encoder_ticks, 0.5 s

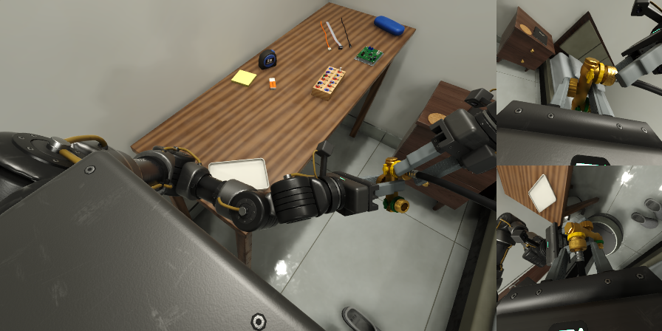R joints 104 16 -100 89 -63 37 -42, 495 -20 259, -31 39 -87, 48 -72 -50, 43. L joints 32 26 -77 127 37 -45 -120, 501 -1 202, 80 -59 -13, -38 -66 64, 36. Torso joints 718. Camera 108 45 645, 46 37 -81, 62 -78 0
3231,2226,905,3062,1335,2471,1569,43,2417,2349,1168,3492,2464,1538,684,36,718

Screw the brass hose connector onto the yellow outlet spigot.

3343,2115,828,3157,1297,2295,1425,3,2418,2349,1169,3492,2463,1539,686,0,718
